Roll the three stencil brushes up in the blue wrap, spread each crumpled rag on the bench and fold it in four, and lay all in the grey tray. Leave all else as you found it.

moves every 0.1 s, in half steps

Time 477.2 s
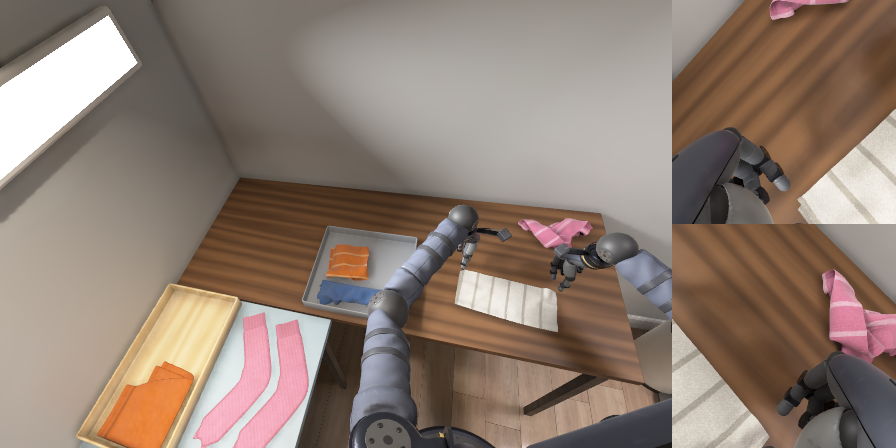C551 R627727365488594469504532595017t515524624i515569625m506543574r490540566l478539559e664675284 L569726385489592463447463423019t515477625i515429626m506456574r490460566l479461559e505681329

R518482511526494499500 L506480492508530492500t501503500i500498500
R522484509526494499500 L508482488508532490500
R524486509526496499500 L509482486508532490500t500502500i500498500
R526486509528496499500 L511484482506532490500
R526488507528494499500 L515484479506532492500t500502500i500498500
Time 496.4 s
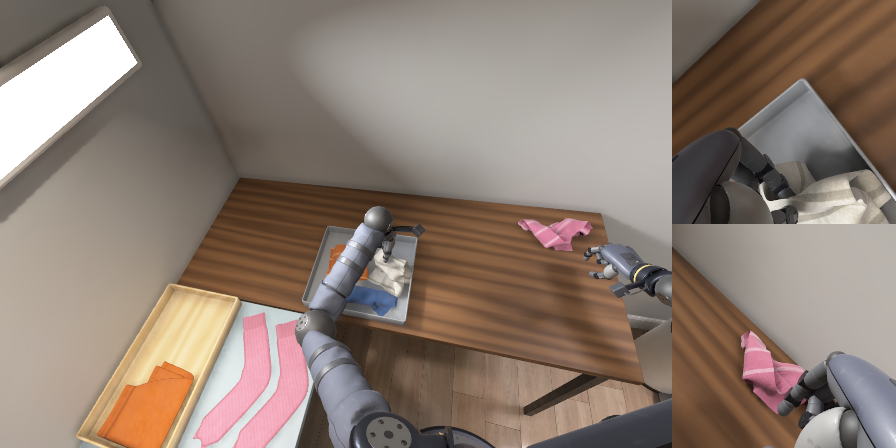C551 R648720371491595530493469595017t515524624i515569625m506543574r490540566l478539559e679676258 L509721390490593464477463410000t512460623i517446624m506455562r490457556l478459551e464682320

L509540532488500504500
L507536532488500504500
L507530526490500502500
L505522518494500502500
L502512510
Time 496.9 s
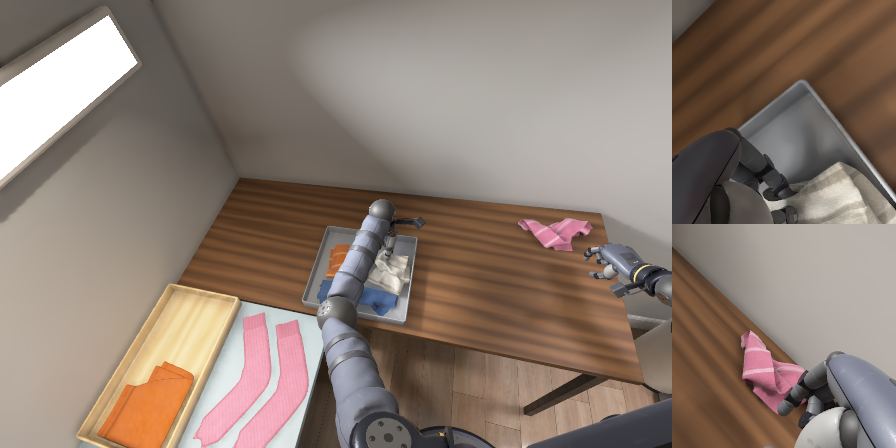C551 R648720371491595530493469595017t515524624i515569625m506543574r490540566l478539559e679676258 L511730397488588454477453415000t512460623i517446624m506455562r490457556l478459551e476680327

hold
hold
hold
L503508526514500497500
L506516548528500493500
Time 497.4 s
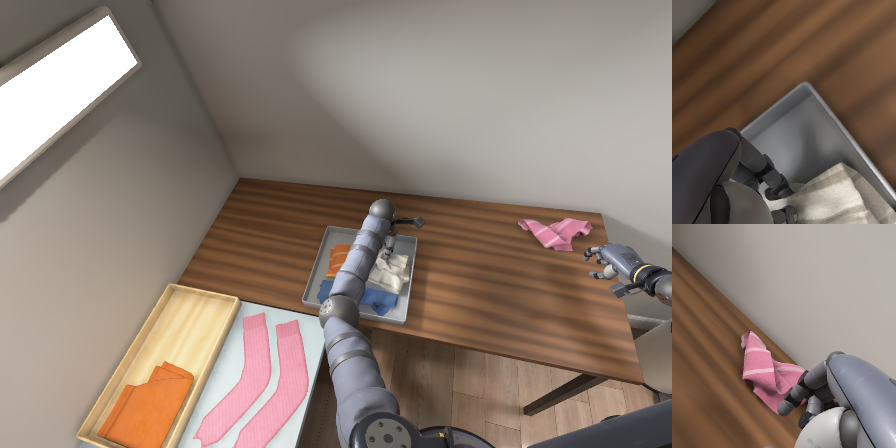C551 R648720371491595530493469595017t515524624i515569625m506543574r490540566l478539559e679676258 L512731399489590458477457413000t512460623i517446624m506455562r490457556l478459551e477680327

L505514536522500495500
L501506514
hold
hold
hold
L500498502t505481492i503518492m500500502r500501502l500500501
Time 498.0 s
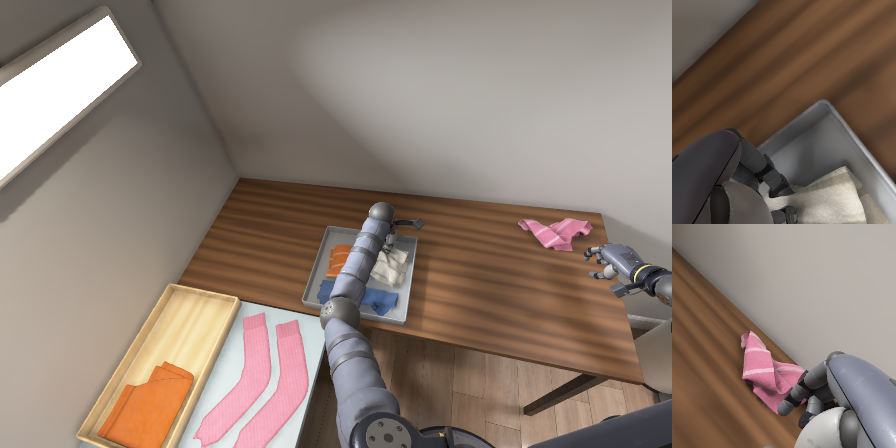C551 R648720371491595530493469595017t515524624i515569625m506543574r490540566l478539559e679676258 L512733405491594467476466409000t512460623i517446624m506455562r490457556l478459551e477681326

Lt504497498i500503498m500502507r500502507l500501503
L502496502t503507501i499494501m500501510r500502506l501502507
L502494502t503514501i498487501m500501508l500501504
L502490502t503511502i498489502m500500505r500500502
L500488502t500511501i498490501r500500502l500500502
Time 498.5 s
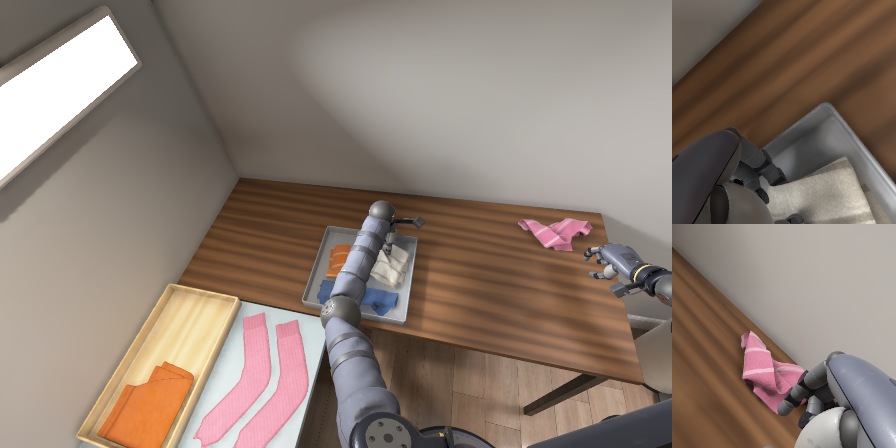C551 R648720371491595530493469595017t515524624i515569625m506543574r490540566l478539559e679676258 L512732405491594467476466409010t516471624i516436625m507456573r490460562l478460556e477680327

L500488504t499505500i499495500
L500492504t499503500r500500502
Li500499500r500500502l500500501
hold
hold
L502494500502500498500l501501501
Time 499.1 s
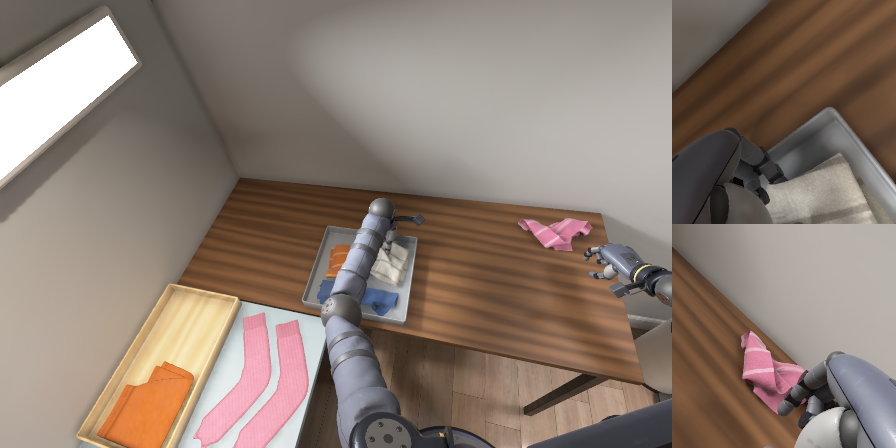C551 R648720371491595530493469595017t515524624i515569625m506543574r490540566l478539559e679676258 L512730406491594467476466409017t515476624i515431626m507457574r490460566l478460559e478679327

L502488502504502498500i500499500
L500482504506502498500
L500476504506504498500t500501500
L500470502508504498500
L502468498510506496500
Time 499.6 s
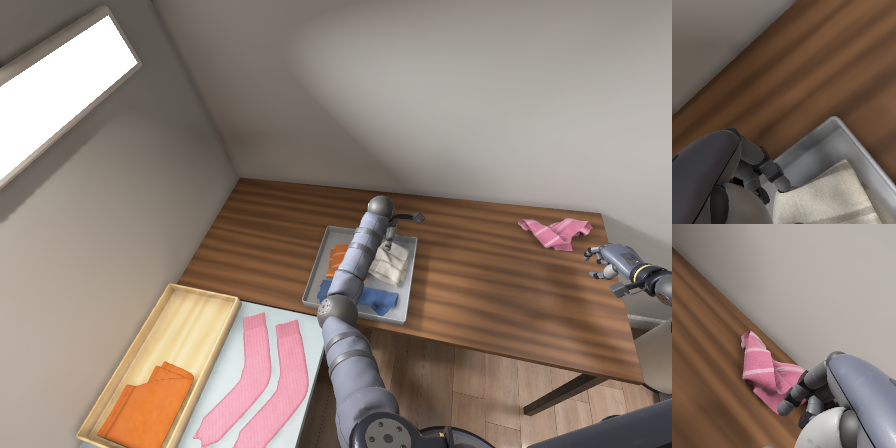C551 R648720371491595530493469595017t515524624i515569625m506543574r490540566l478539559e679676258 L513725407492596472473471408018t515476624i515430626m507457574r490460566l479461560e475679327

L508464490512514494500
L519460483516520493500e463502485
L531456471518522491500
L541456464518522489500
L548456460518524489500
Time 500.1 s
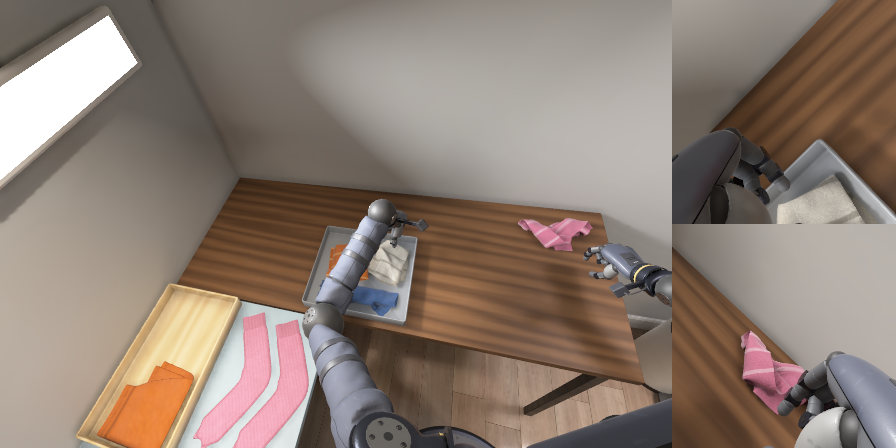C551 R648720371491595530493469595017t515524624i515569625m506543574r490540566l478539559e679676258 L519714402495599489457488411018t515477624i515430626m507457574r490460566l479461560e466681322

L550458458518524491500
L548466456518522489500
L546472458519520485500
L546474458519520483500
L546476458517520483500
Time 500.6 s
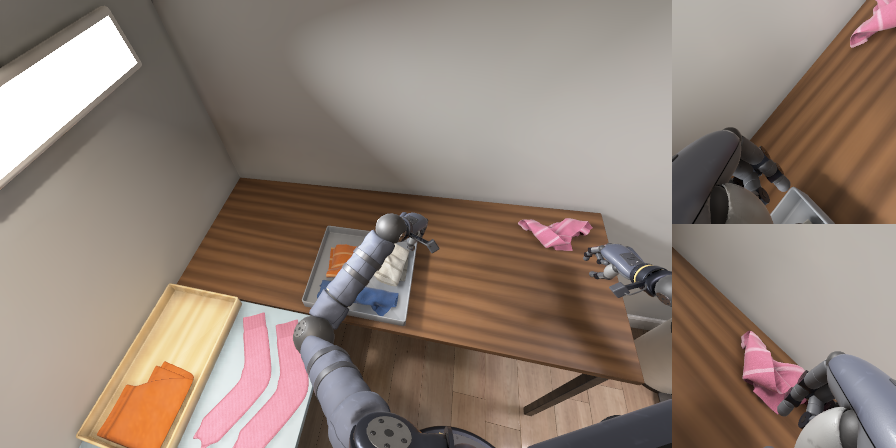C551 R648720371491595530493469595017t515524624i515569625m506543574r490540566l478539559e679676258 L533705392506600507440509421018t515477624i515430626m507457574r490460566l479461560e461685317

L548478456517520481500
L548480454519520481500t500499500
L550482450519520481500
L552484450517520481500
L554486448517520481500
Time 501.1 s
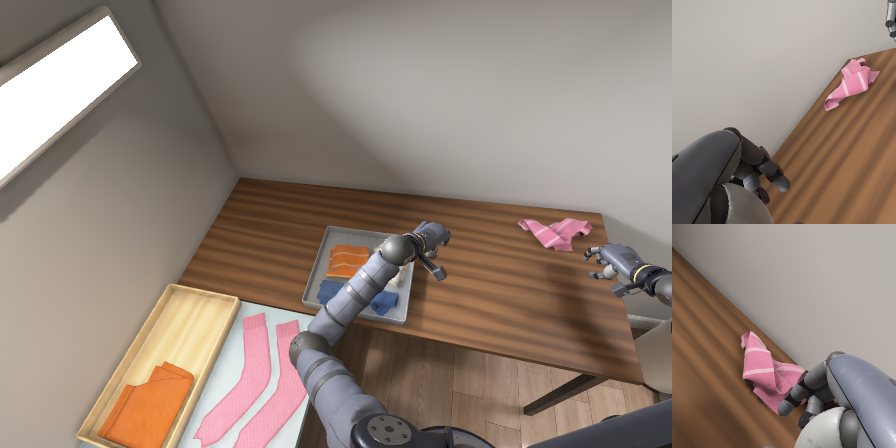C551 R648720371491595530492469595017t515524624i515569625m506543574r490540566l478539559e679676258 L547699380525595520430532437017t515476624i515430626m507457574r490460566l479461560e458691310

L554490448517520483500i500501500
L546494458515516487500
L533498469510510488500
L517498483504506494500
hold
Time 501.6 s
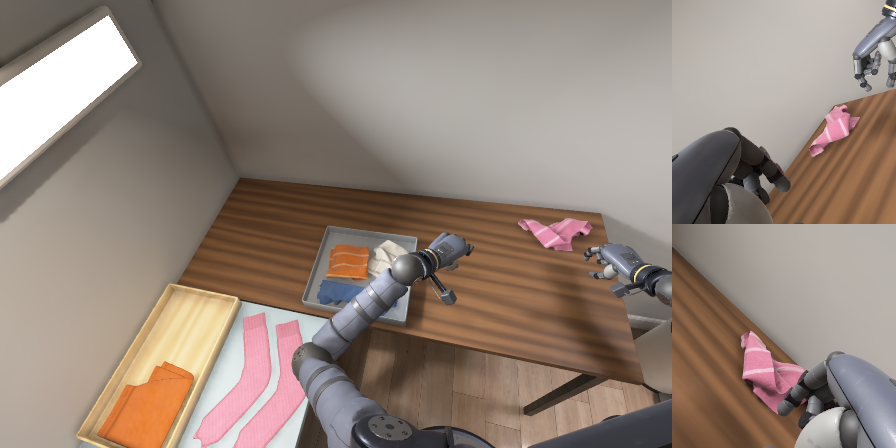C551 R648720371491595530493469595017t515524624i515569625m506543574r490540566l478539559e679676258 L557698370538588527427547450017t515476624i515431626m507457574r490460566l479461560e458696306

hold
hold
L484500507498502502500
L465500517498504506500
L445500528496508512500
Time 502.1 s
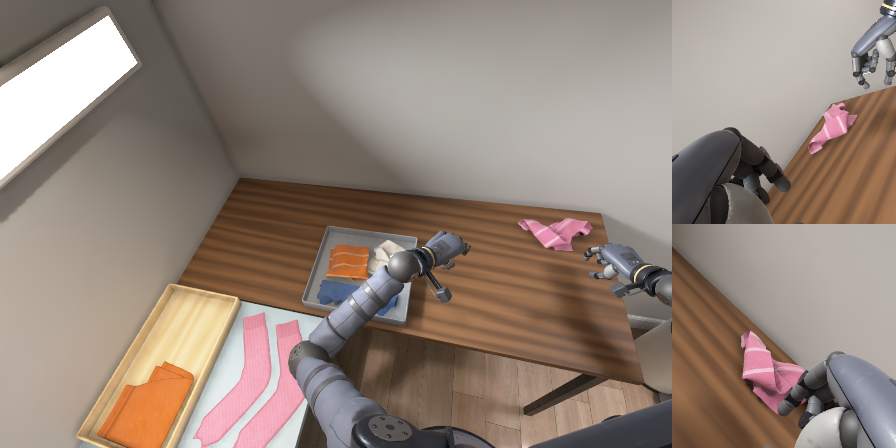C551 R648720371491595530493469595017t515524624i515569625m506543574r490540566l478539559e679676258 L554698372537589525426545451017t515476624i515431626m507457574r490460566l479461560e456693306

L433502534491510516500
L427502537491512516500
L429502535491512516500
L431500537491512516500
L431502537491512516500
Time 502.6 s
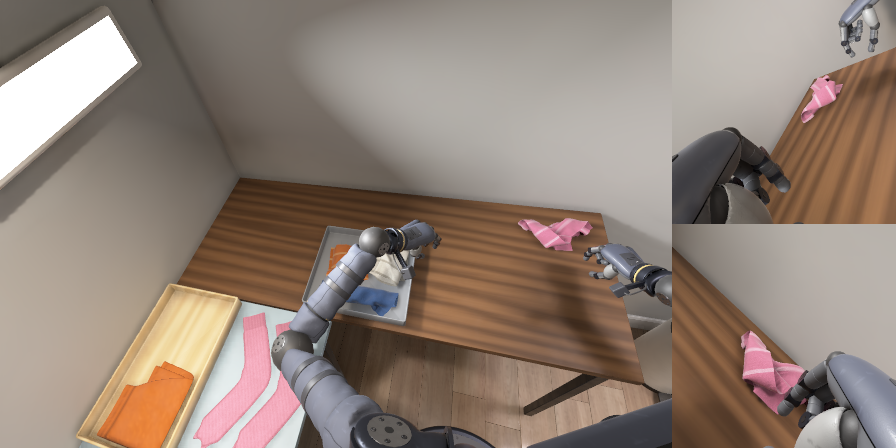C551 R648720371491595530493469595017t515524624i515569625m506543574r490540566l478539559e679676258 L535698380526595515415530456017t515476624i515431626m507457574r490460566l479461560e449683310

L430504539491512516500
L432506539491510516500
L434506540493510516500
L434508540493510516500
L436512540493510514500
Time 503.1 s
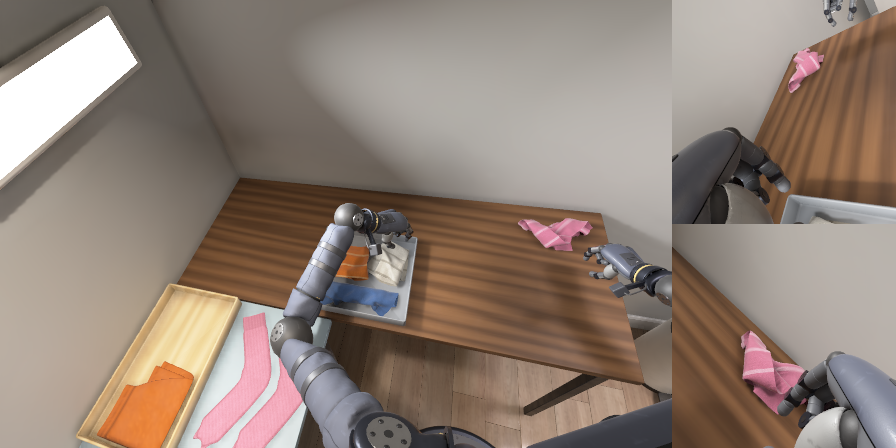C551 R648720371491595530493469595017t515524624i515569625m506543574r490540566l478539559e679676258 L516700390514599506408515464017t515476624i515431626m507457574r490460566l479461560e451676315

L438518540495510514500
L438524540497508514500
L438530542497508514500
L440536544496508512500
L444538542496508512500
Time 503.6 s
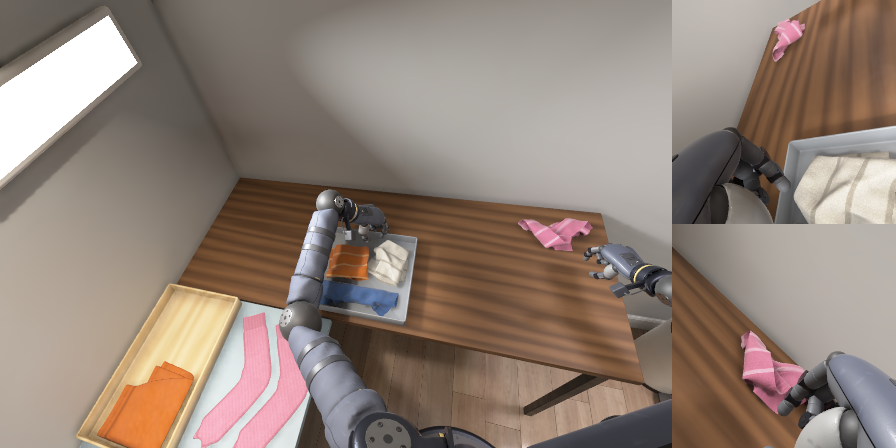C551 R648720371491595530493469595017t515524624i515569625m506543574r490540566l478539559e679676258 L499707401503600501404503471017t515476624i515431626m507457574r490460566l479461560e457672322

L457532534498508512500
L469524525500506508500
L483512513500502504500
L492504504
hold
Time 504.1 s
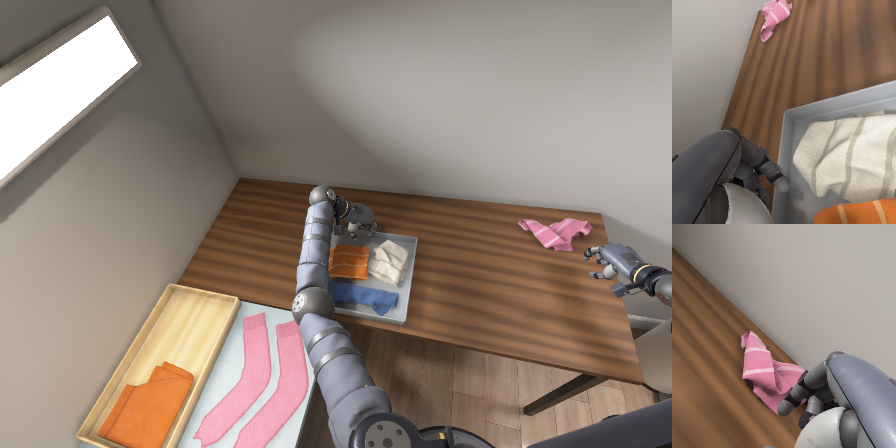C551 R648720371491595530493469595017t515524624i515569625m506543574r490540566l478539559e679676258 L492713407497600499403497475017t515476624i515431626m507457574r490460566l479461560e464668327

hold
L516508499500498500500t500501500i500499500
L534518495500496500500t500502500i500498500
L550528494502492498500
L558534492502490496500t500503500i500497500
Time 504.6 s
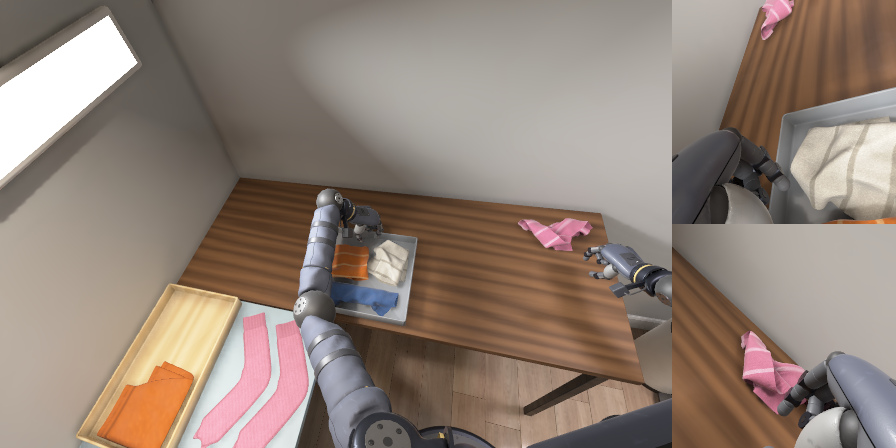C551 R648720371491595530493469595017t515524624i515569625m506543574r490540566l478539559e679676258 L498716406497600499404497472019t515477624i515429626m507457574r490460566l479461560e464671326

L552536492500490496500
L542534494500490496500
L528532497502492498500e500516492
L516532499
L510528500
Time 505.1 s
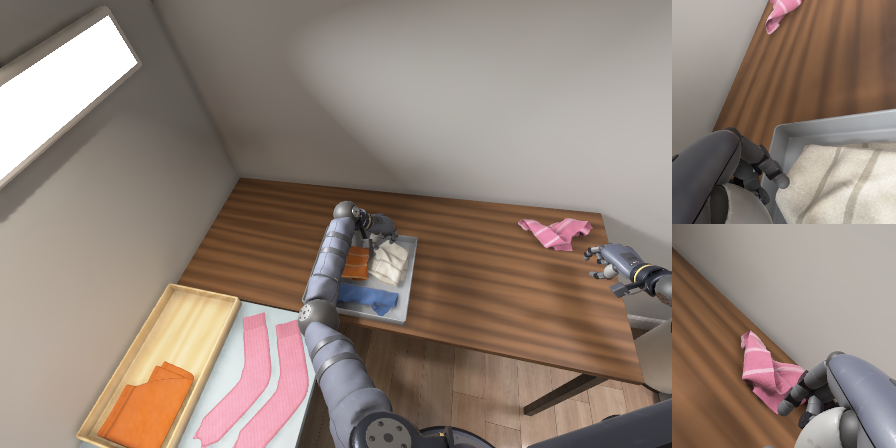C551 R648720371491595530493469595017t515524624i515569625m506543574r490540566l478539559e679675258 L508725405500600500406500465022t515479624i515427626m507457574r490460566l479461560e465677324

L508530498
L506528498
L504526500
L504518500
L502514500
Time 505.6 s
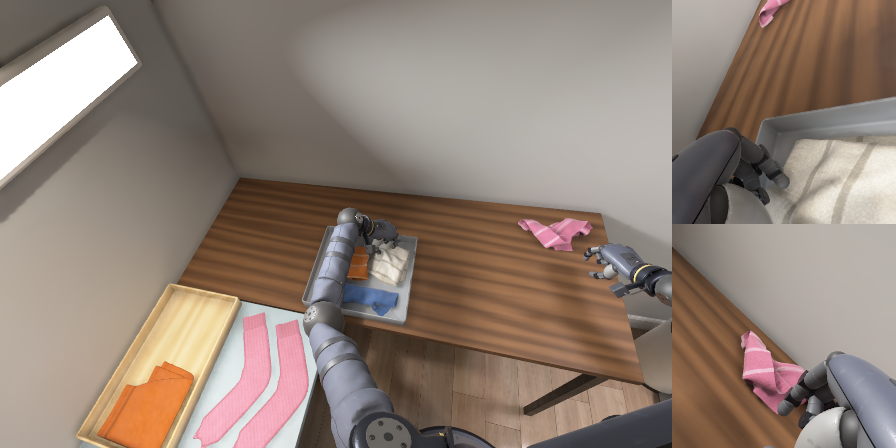C551 R648720371491595530493469595017t515524624i515569625m506543574r490540566l478539559e679675258 L510732405500600500406500465022t515479624i515427626m507457574r490460566l479461560e468680323

hold
hold
hold
Lt500496499i500504499
Lt501492499i501508499m500500498r500500498l500499498
Lt501489498i501510498m500500497r500500497l501500497
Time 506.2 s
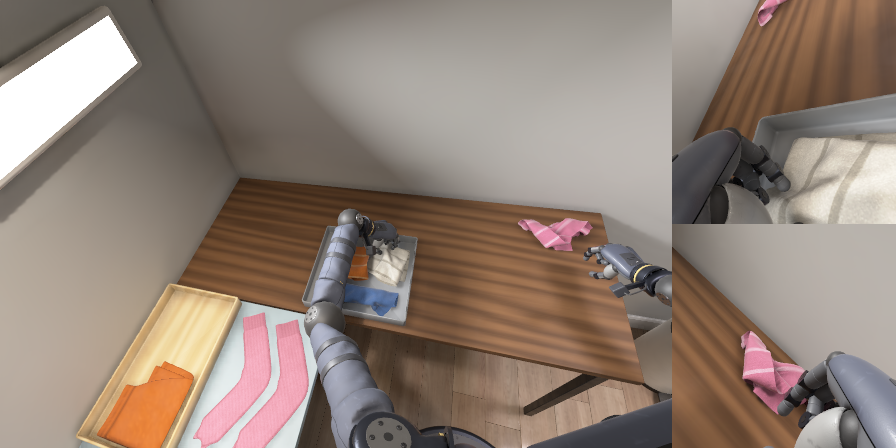C551 R648720371491595530493469595017t515524624i515569625m506543574r490540566l478539559e679675258 L510733405500600500406500465015t515474624i516432625m507457573r490460565l479461559e468680323

Li501508498m500500497l501500497
Lt501488497i501512497m500500497r500500497l501500497
Li501508498m500500497r500500497
Lt501486496i502513496m500500497l500500498
Lt501489497i502510497m500500497r500500497l500500498
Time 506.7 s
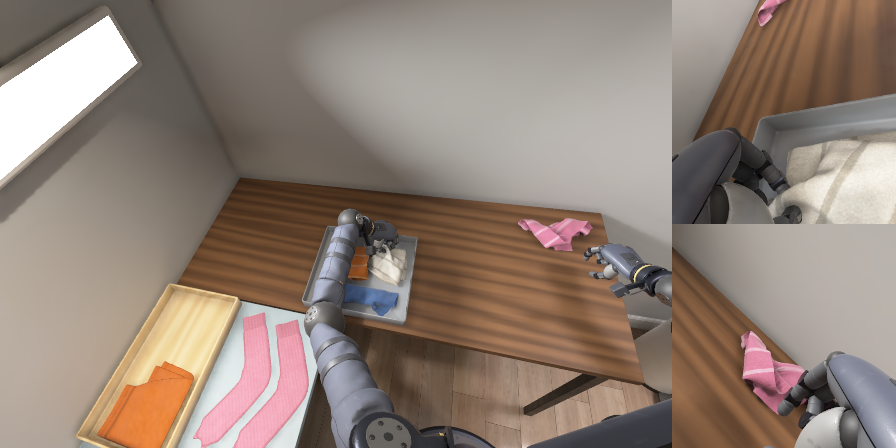C551 R648720371491595530493469595017t515524624i515569625m506543574r490540566l478539559e679675258 L510733405500600500406500465000t516462621i517444622m507457568r491460561l479461555e468680323

Lt501487496i502513496m500500497l500500498
Lm500500497r500499497l500499498
Lt501482493i502518492m500500497
Lt501483494i502517493m500499498r499499498l500499499
Lt501479491i503521490r499499499l500499499
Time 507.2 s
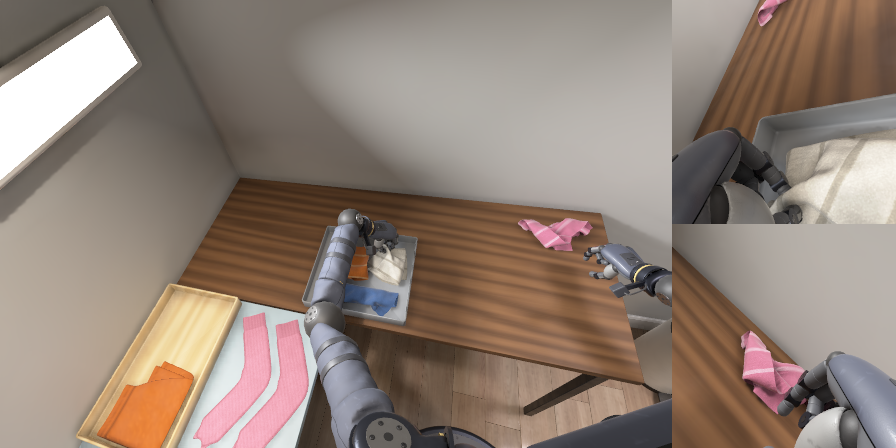C551 R648720371491595530493469595017t515524624i515569625m506543574r490540566l478539559e679675258 L510733405500600500406500465000t517461622i517444623m507456564r490459557l479460552e468680323

Lm500499499
Lt501477490i502524489r500499499l500499499
Li504524489r500499499
Lt502476489i504524488
Lt502475488i504525487r500499499
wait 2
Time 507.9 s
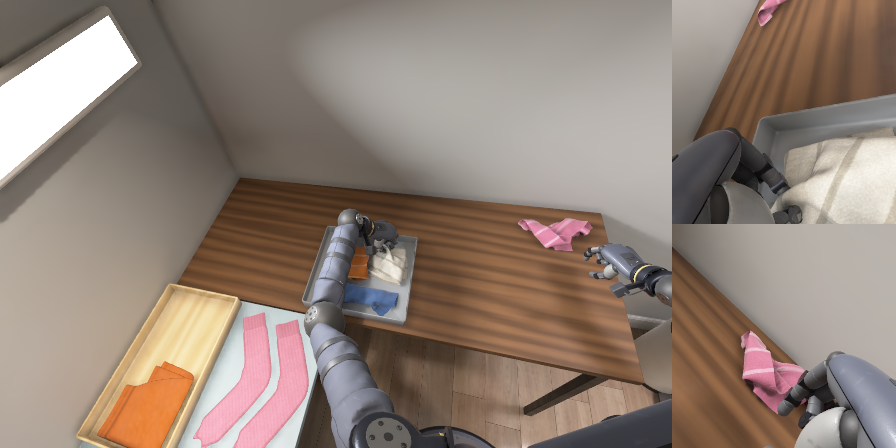C551 R648720371491595530493469595017t515524624i515569625m506543574r490540566l478539559e679675258 L510733405500600500406500465000t516461623i516444624m507455563r490457556l478458551e468680323

hold
Lt502474488
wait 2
L500492498
L500482498i505526487
L498470496
L498462496
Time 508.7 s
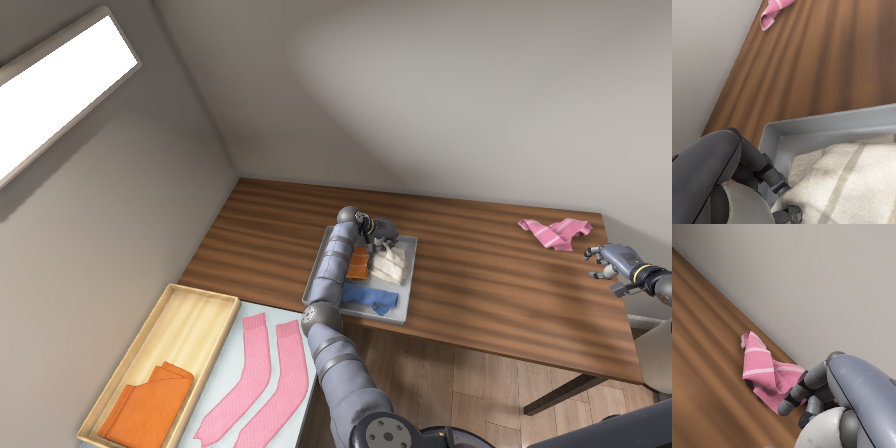C551 R648720371491595530493469595017t515524624i515569625m506543574r490540566l478539559e679675258 L510728404500600500406500465000t516461623i516444624m507455563r490457556l478458551e466679323

L498458496
L498458496
L498458494
L498460496
L498468496
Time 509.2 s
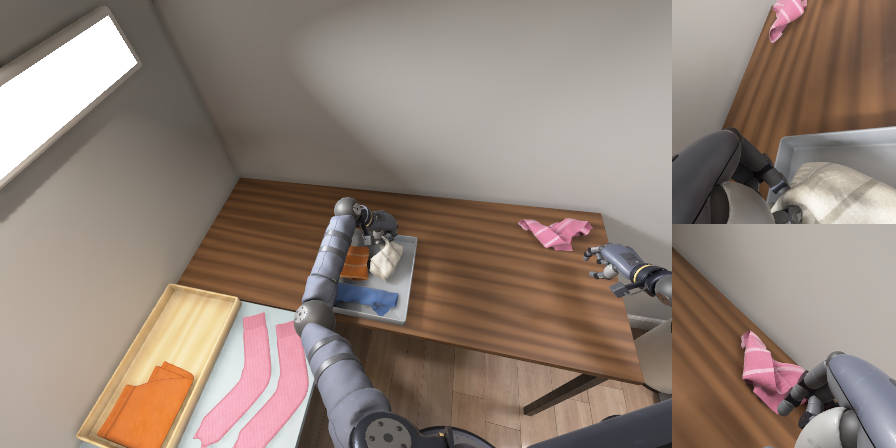C551 R648720371491595530493469595017t515524624i515569625m506543574r490540566l478539559e679675258 L509718403500600501406500465000t516461623i516444624m507455563r490457556l478458551e463676323

L500476496
hold
L500496500
hold
hold
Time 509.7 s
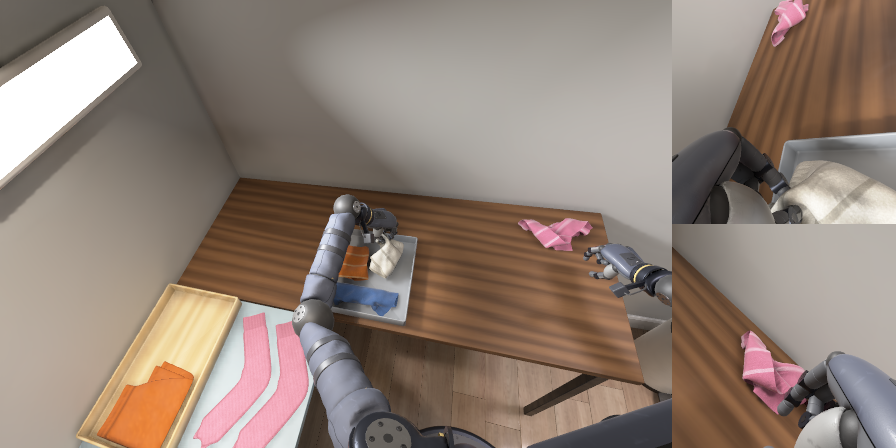C551 R648720371491595530493469595017t515524624i515569625m506543574r490540566l478539559e679675258 L509715403500600500406500465000t516461623i516444624m507455563r490457556l478458551e462675323

hold
hold
hold
hold
hold
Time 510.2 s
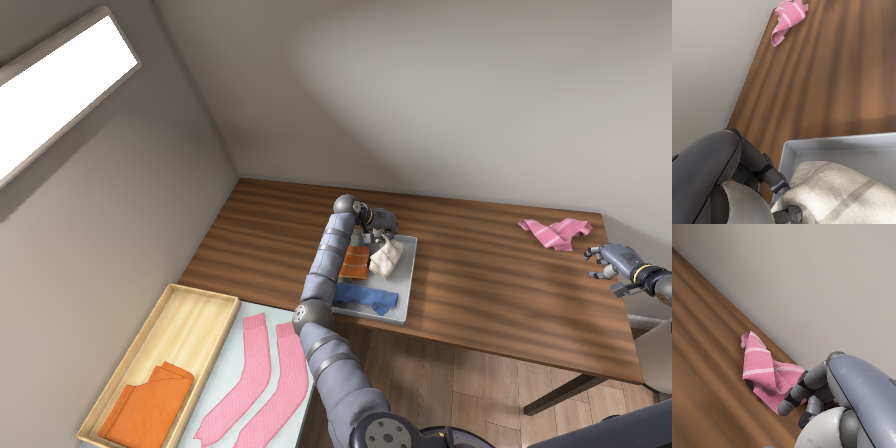C551 R648720371491595530493469595017t515524624i515569625m506543574r490540566l478539559e679675258 L509715403500600500406500465000t516461623i516444624m507455563r490457556l478458551e462675323

hold
hold
hold
hold
R498496496500500506500 L500480498500500498500
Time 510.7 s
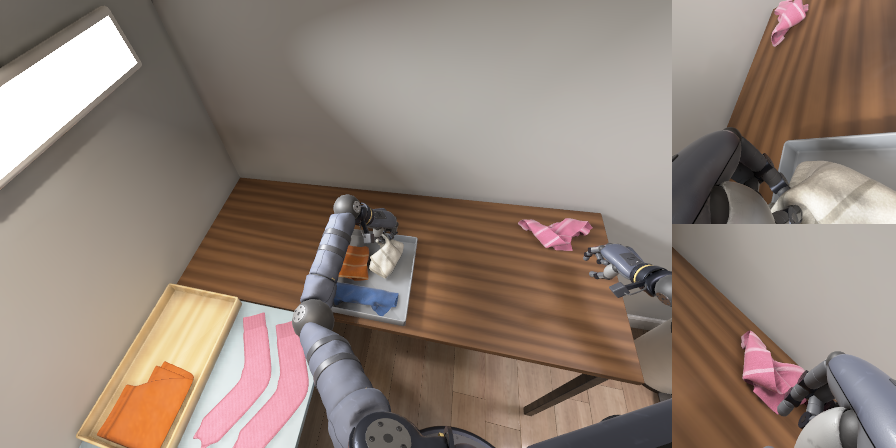C551 R648720371490595530493469595017t515524624i515569625m506543574r490540566l478539559e679675258 L509715403500600500406500465000t516461623i516444624m507455563r490457556l478458551e462675323

R494490490498498512500 L500460498500500496500
R493482482495498518500 L504436496502500494500
R489476480495498522500 L508424490502500494500e482476501
R487472479495498524500 L513422486502500494500e482474501
R487474479495498526500 L517428487502500492500
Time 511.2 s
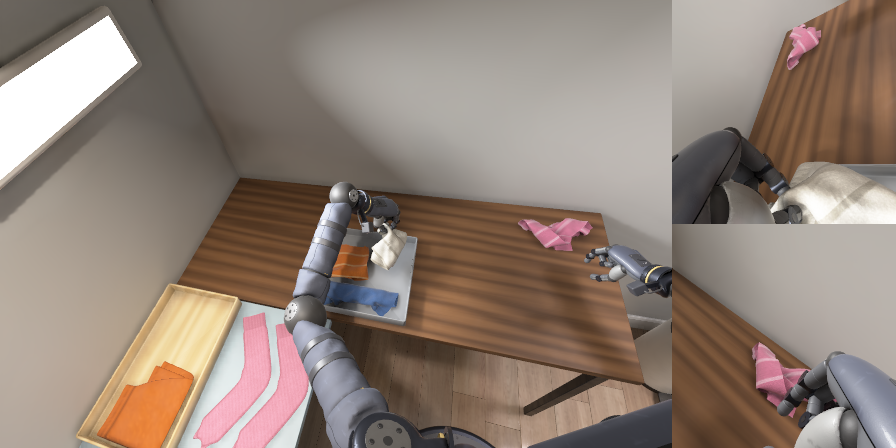C551 R645714366473593526496472596017t515524624i515569625m506543574r490540566l478539559e682672254 L512698401505600502406506465000t516461623i516444624m507455563r490457556l478458551e459670323

R483474479493498526500 L521436487502500492500
R483478481493498526500 L523444483502500492500
R483476483495498528500 L527452481502500492500
R481476483495500530500 L531460477502500494500
R479474483493502530500 L539464473500500494500
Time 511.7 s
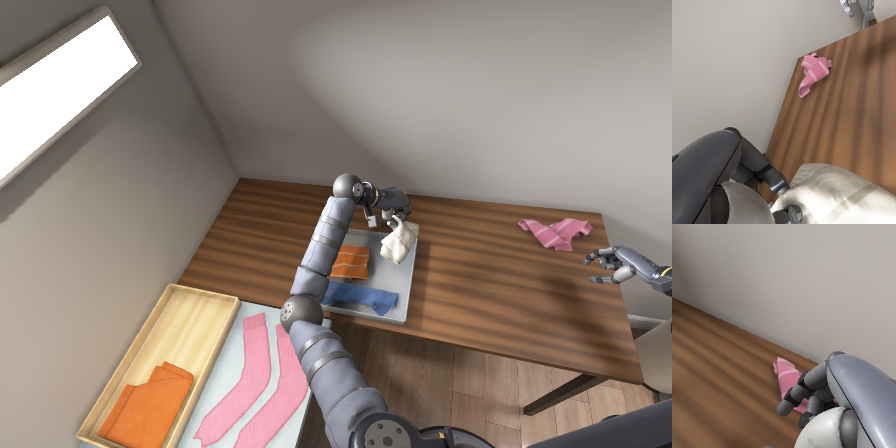C551 R640708362452585521501477597017t515524624i515569625m506543574r490540566l478539559e683671251 L518685397511599505407512465000t516461623i516444624m507455563r490457556l478458551e457668323

R477476483493502530500 L549466468500500494500
R473474485495502532500 L559468464502500494500
R472474487495502532500 L563472462502500494500
R472478487495502530500 L566476458502500494500
R472480489495504530500 L568480459502500494500
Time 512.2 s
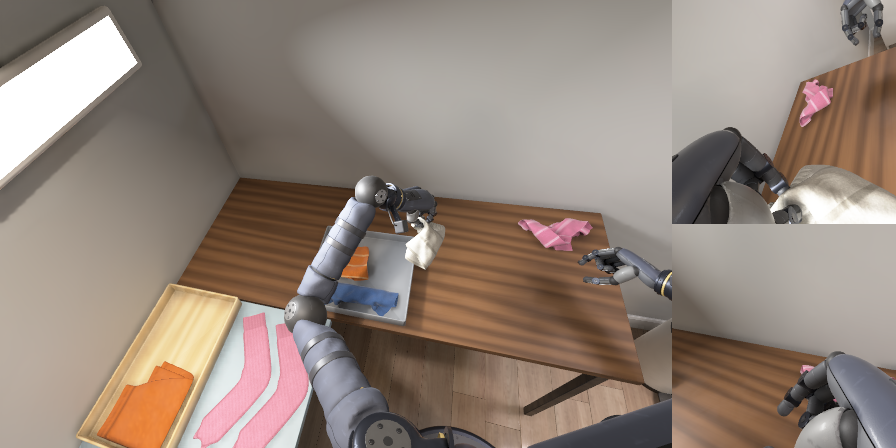C551 R631700357429568518510485598017t515524624i515569625m506543574r490540566l478539559e684671248 L536676386516598507408518465000t516461623i516444624m507455563r490457556l478458551e459669324

R472482489493504530500 L568486459502500494500
R474484491495502530500 L564494460500500494500
R472488493497502528500 L563498462500500494500
R472490493499504526500 L561500464
R474490493499504524500 L561498464502500496500e520502509
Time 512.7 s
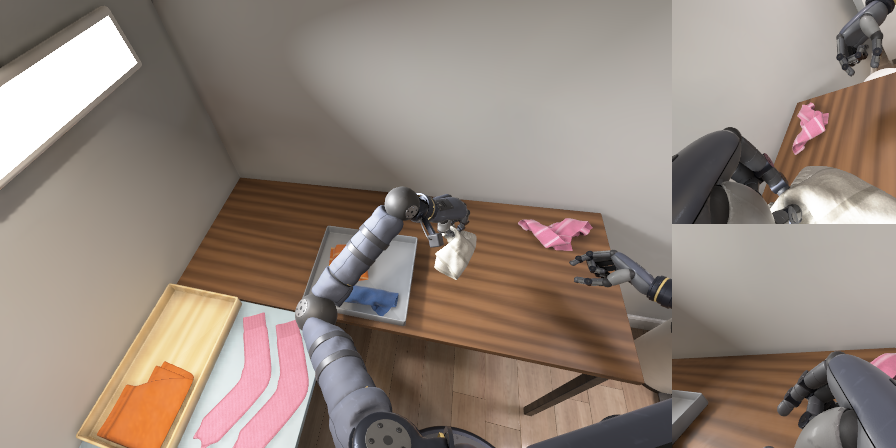C551 R623696355414548518516491598017t515524624i515569625m506543574r490540566l478539559e683675246 L553675376520598507409522465000t516461623i516444624m507455563r490457556l478458551e464672325

R474490493497504524500 L561498462e522504509
R474492495497506524500 L561498462500500496500
R474494497499506524500 L563500464500502496500
R476496497499504524500 L563500464502500496500
R474496497499504524500 L561500464
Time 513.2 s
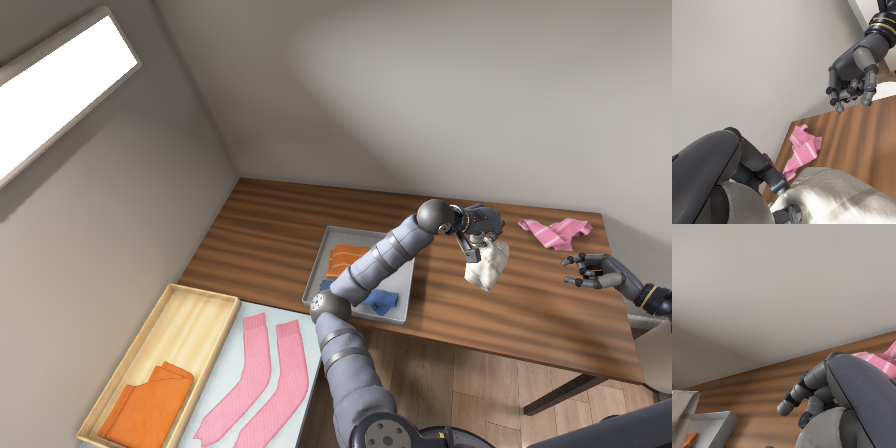C551 R616693354407529521521498598017t515524624i515569625m506543574r490540566l478539559e681680244 L570675367523597509409525466000t516460623i516444625m507455563r490457556l478458551e472674328

R478498497499504518500 L549500470500500498500
R486498499499504514500 L537500477
L518500489500500498500
R496500500
hold
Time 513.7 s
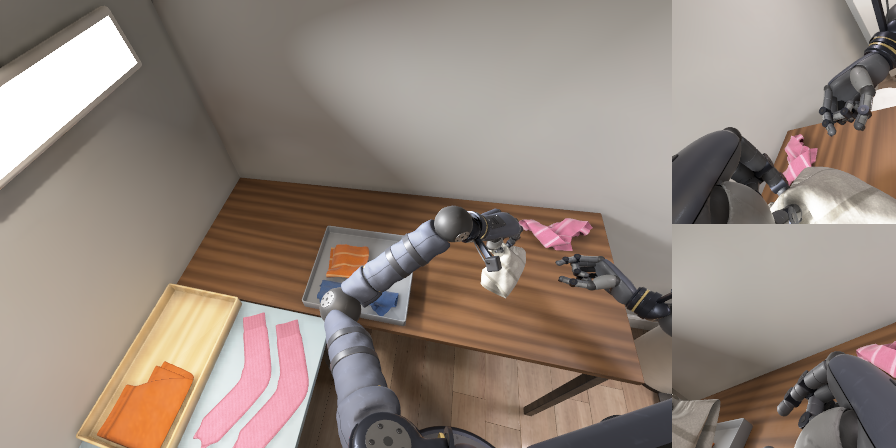C551 R614693354405521523524500597017t515524624i515569625m506543574r490540566l478539559e679684244 L577675363524597509410526466000t516460623i516444625m507455563r490457556l478458551e478675329

hold
L500500500
hold
hold
hold
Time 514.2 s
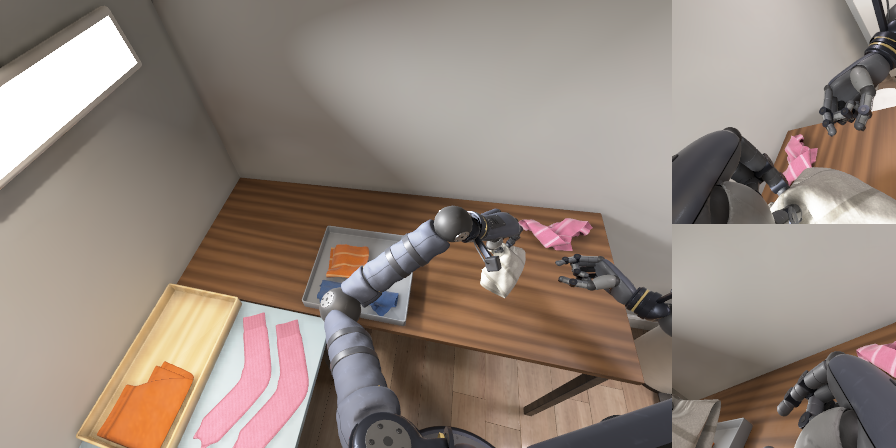C551 R614693354405521523524500597017t515524624i515569625m506543574r490540566l478539559e679683244 L577675363524597509410526466000t516460623i516444625m507455563r490457556l478458551e478675329

hold
hold
hold
hold
hold
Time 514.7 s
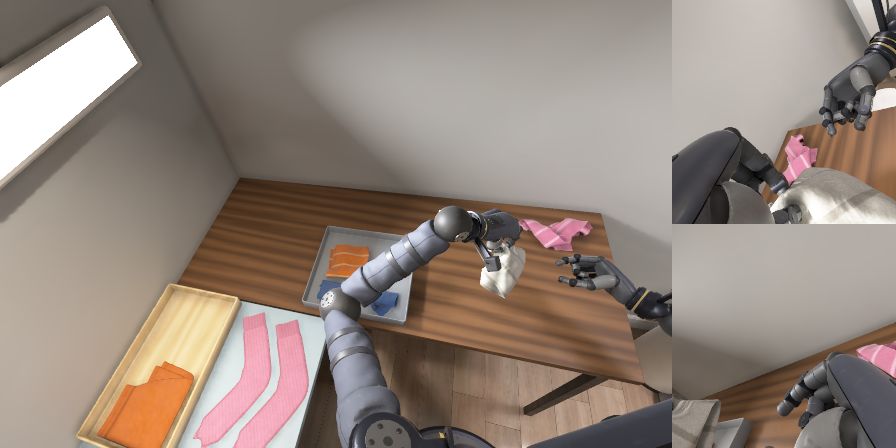C551 R614693354405521523524500597017t515524624i515569625m506543574r490540566l478539559e679683244 L576675363524597509410526466000t516460623i516444625m507455563r490457556l478458551e478675329

hold
hold
hold
hold
hold
R496500502496498506500
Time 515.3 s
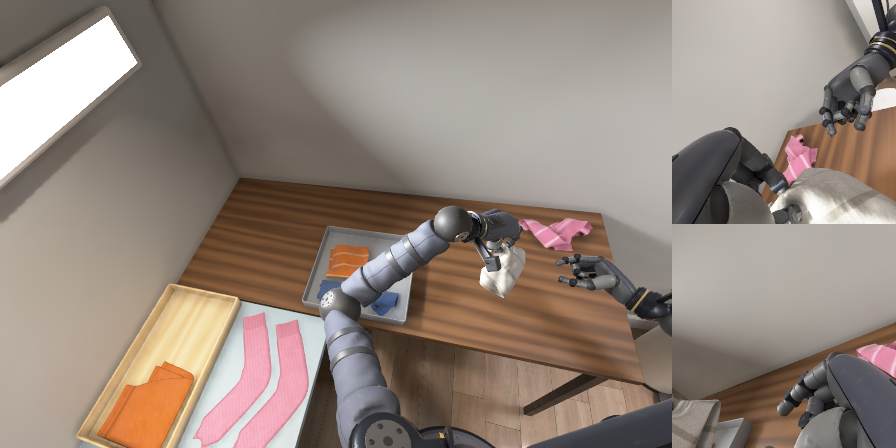C551 R614693354405521523524500597017t515524624i515569625m506543574r490540566l478539559e679683244 L576675363524597509410526466000t516460623i516444625m507455563r490457556l478458551e478675329

R492498504490496512500i500501500e500496512
R488498508483496517500
R484498509479496521500t500499500
R482498509477494525500
R482498509477494525500i500501500
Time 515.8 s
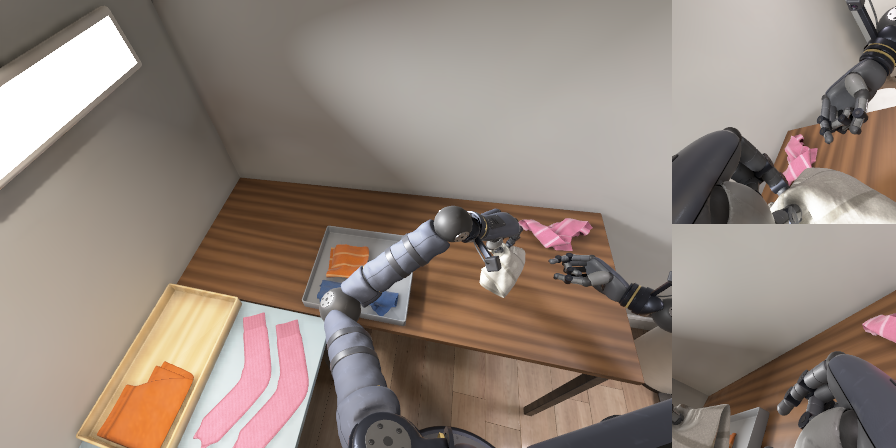C551 R610692356402508517518518597018t515524624i515570626m506543574r490540566l478539559e678683248 L576675363524597509410526466000t516460623i516444625m507455563r490457556l478458551e478675329

R482498509477496525500
R480498509475496525500t500499500
R482498509477494523500
R482498507477494523500
R482498507477494525500
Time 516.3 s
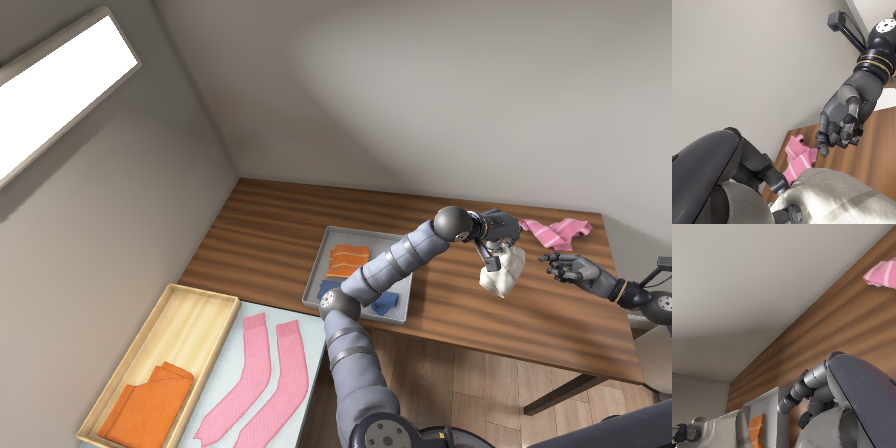C551 R605691358401489513507542590019t515523624i515571626m506543574r490540566l478539559e676685253 L576675363524597509410526466000t516460623i516444625m507455563r490457556l478458551e478675329

R480498509477494525500t500499500i500501500
R480498509477494525500
R480498507477496523500t500499500
R482498507477496523500e493500518
R482498507477494523500
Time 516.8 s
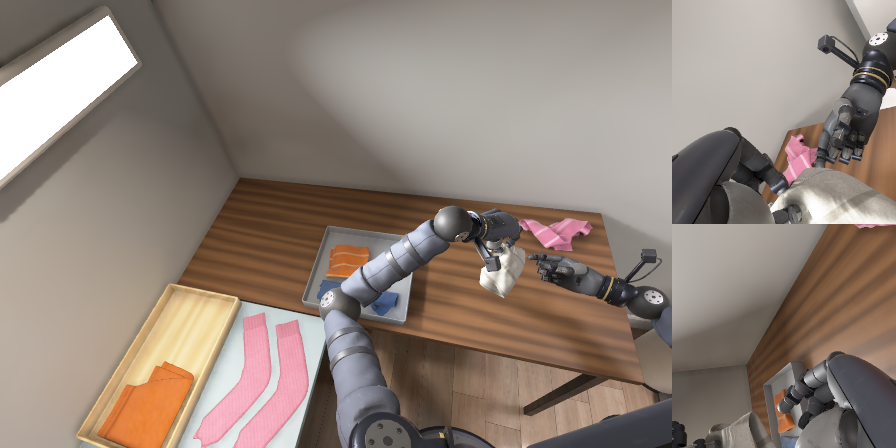C551 R600689360406469512491560579021t515522624i515572626m506543574r490540566l478539559e673687258 L576675363524597509410526466000t516460623i516444625m507455563r490457556l478458551e478675329

R484498505481496519500
R488498506487498516500
R494498502494498508500
hold
hold
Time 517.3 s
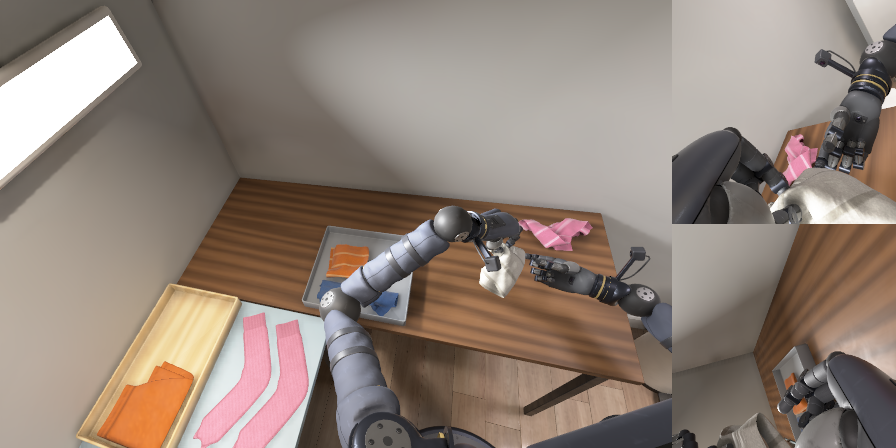C551 R597689361409460514481567572021t515522624i515572626m506543574r490540566l478539559e671688260 L576675363524597509410526466000t516460623i516444625m507455563r490457556l478458551e478675329

hold
R494500504
R486500507
R478496507
R474494507
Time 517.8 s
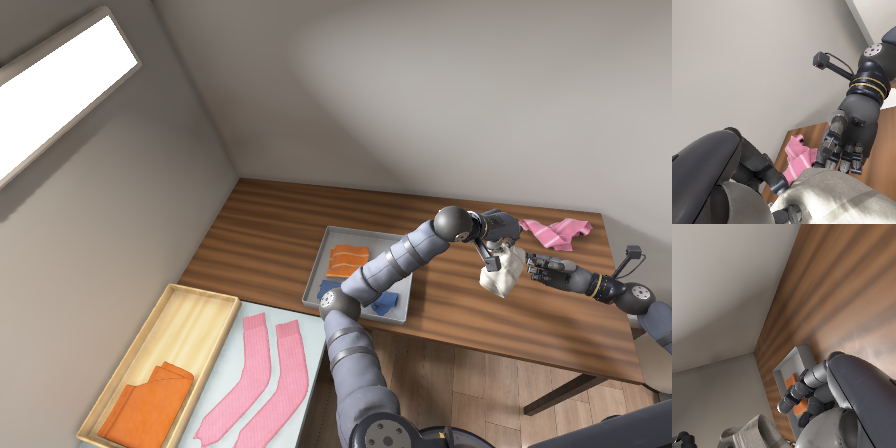C551 R595688362409460513482567572021t515522624i515572626m506543574r490540566l478539559e670688262 L576675363524597509410526466000t516460623i516444625m507455563r490457556l478458551e478675329

R472492507
R472488505
R476488503
R484490501
R492494500
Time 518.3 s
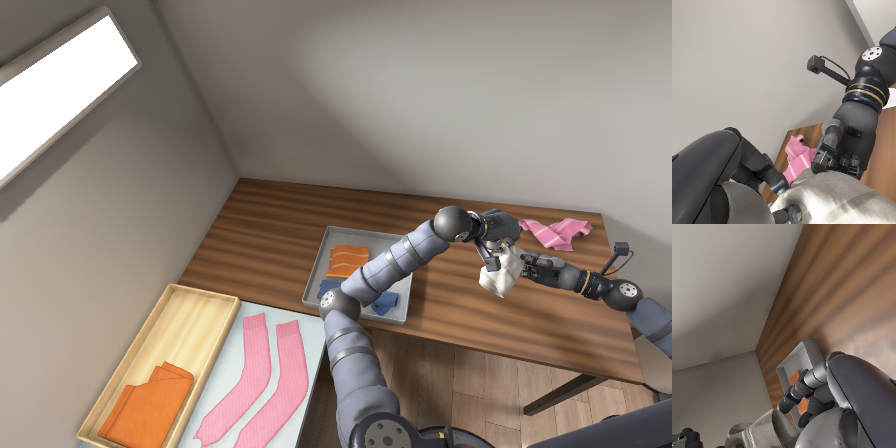C551 R589686363409460513482567572021t515522624i515572626m506543574r490540566l478539559e669687265 L576675363524597509410526466000t516460623i516444625m507455563r490457556l478458551e478675329

hold
hold
Rt500504500i499496500
Rt500506499i500493499r500500499
Rt500503500i500497500r500500499
Rt501506499i501493498
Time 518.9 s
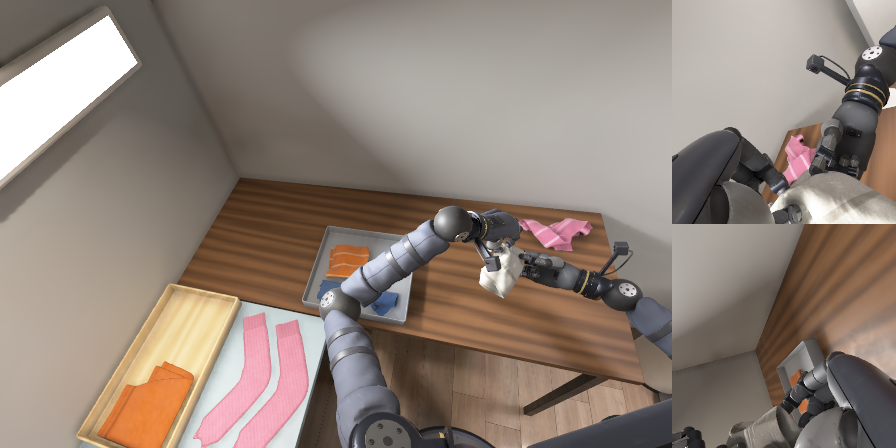C551 R588686363409460514482567572014t515526624i515567625m506543574r490540566l478539559e669687265 L576675363524597509410526466000t516460623i516444625m507455563r490457556l478458551e478675329

R500498498t501512497i501487496m501500497r500500497l501501498
Rt500503500i500497500m500501500r500500501l501500500
Rt499498501i499504501r500500501
Rt500507499i501495499m500501500r500501500l500500499
Rt502521493i503480493m500500497r500500497l500500497
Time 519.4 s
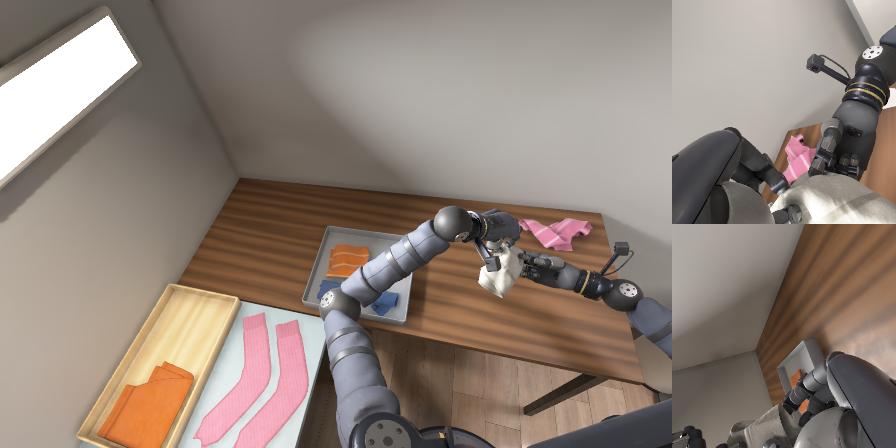C551 R588685363409460514482567572006t515532623i516562624m506544573r490540565l479539559e669687265 L576675363524597509410526466000t516460623i516444625m507455563r490457556l478458551e478675329

Rt503527489i504474489r500500497
R500498498t503522491i504480491m500500497r500500497l501501497 Li505527486
Rm500500497r500500497
Rt502522490i502480490m500500497l501501498
Rt503524489i504478489m500500497r500500497l500500498
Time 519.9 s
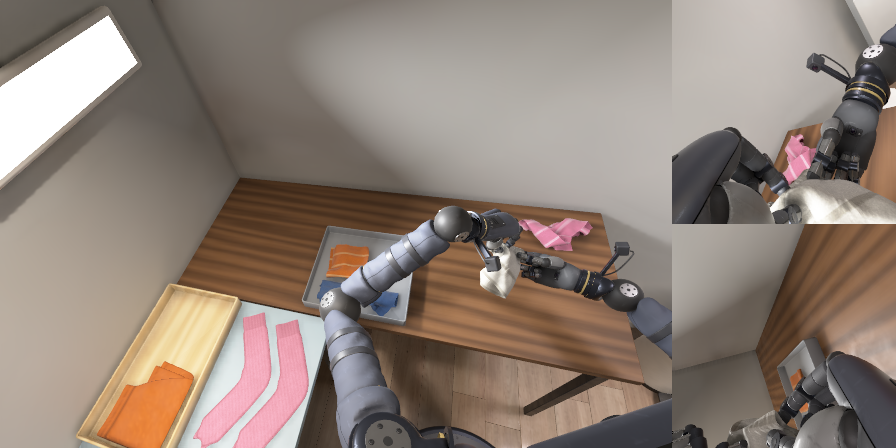C551 R588685363409460513482567572000t516539622i517554623m506544568r490540561l479540554e670687265 L576675363524597509410526466000t516460623i516444625m507455563r490457556l478458551e478675329

Rm500500497l500500498
Rm500500497r500501497l500500498
Ri503477489m500500497l500501498
Rt502524489
Rt503525488m500501498r499501499
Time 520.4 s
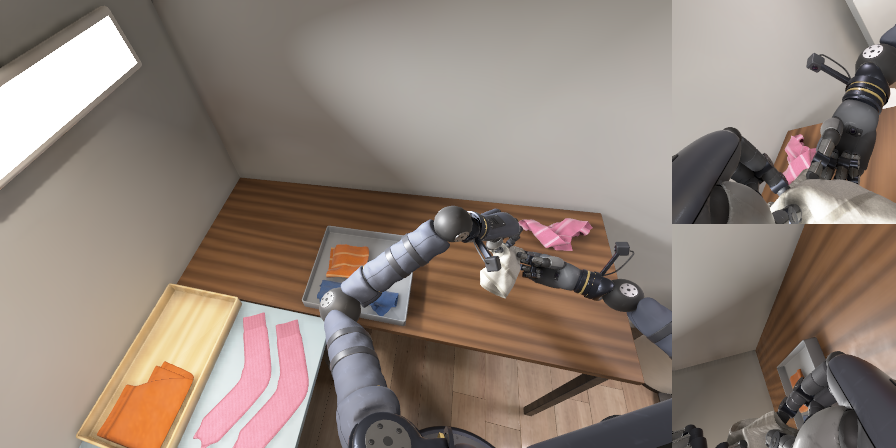C551 R588685363409460514482567572000t516539623i517554624m506544563r490541557l479541551e670687265 L576675363524597509410526466000t516460623i516444625m507455563r490457556l478458551e478675329

Rt503526488i504476488l500501499
Rr500501499
Rr500501499
Rt503527487
Ri505476487
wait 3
Lt501481492i503520491m500500502r500501502l500501501
Lt500496499i501506498m500501507r500502506l501501503
